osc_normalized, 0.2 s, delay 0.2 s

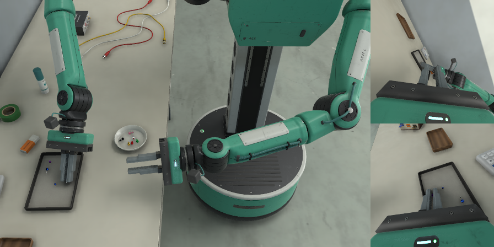R 552 -598 21, 75 -9 -66, -12 -99 0, 6. L 565 -413 97, 16 -99 0, -58 -10 81, 18. Camera 1078 -270 830, -67 -1 -75, -2 100 0

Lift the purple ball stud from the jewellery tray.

[-0.001, 0.002, -0.003, 0.000, 0.000, 0.000, 0.64, 0.000, 0.000, 0.000, 0.000, 0.000, 0.000, 0.68]
